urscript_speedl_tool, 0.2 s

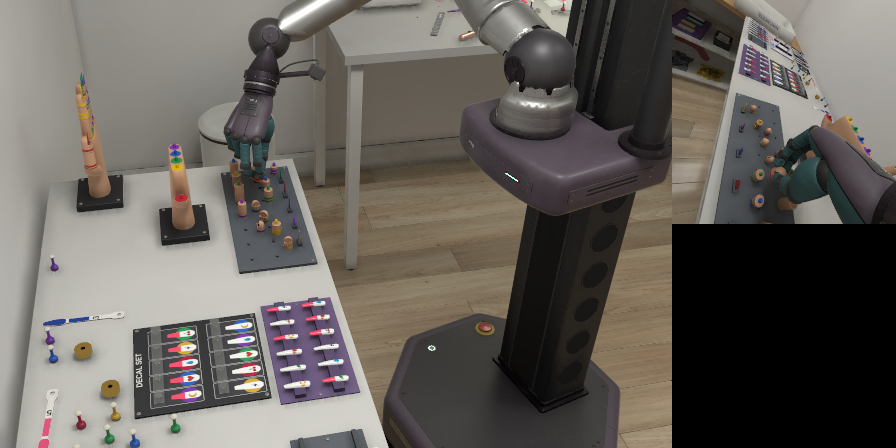R -133 791 1272, 0 100 0, -30 0 -95, 6, tips 15 36 124, 23 57 125, 6 58 125, -11 43 56, -22 41 51. Base. Camera 1629, 1 58 81, 100 -1 0

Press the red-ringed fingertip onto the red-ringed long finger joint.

speedl(in_tool([-0.065, -0.122, -0.013, 0.00, 0.00, 1.02]), a=5)
rq_move(255)
set_thumb([0.000, 0.000, 0.000])
set_index([0.000, 0.000, 0.000])
set_middle([0.000, 0.000, 0.000])
set_ring([0.000, 0.000, 0.000])
set_little([0.000, 0.000, 0.000])
set_base([0.000, 0.000, 0.00])
